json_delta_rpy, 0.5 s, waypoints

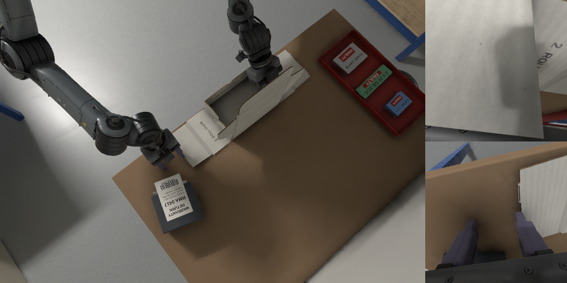R 523 -286 24, 26 4 -96, 1 100 4, 55. L 556 100 21, 60 1 -80, -1 100 1, 7. Base. Camera 730 -295 939, -18 15 -97, 63 78 0

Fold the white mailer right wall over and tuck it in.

{"right": {"position": {"x": -3.9, "y": 28.4, "z": 20.1}, "rotation": {"roll": 26.6, "pitch": -3.9, "yaw": -1.7}, "grip": 0.60}, "left": {"position": {"x": -7.3, "y": 0.5, "z": -15.1}, "rotation": {"roll": 1.0, "pitch": -1.2, "yaw": -0.6}, "grip": 0.00}, "base": {"forward": 0.1, "left": 0.1, "turn_left": 0.0}}
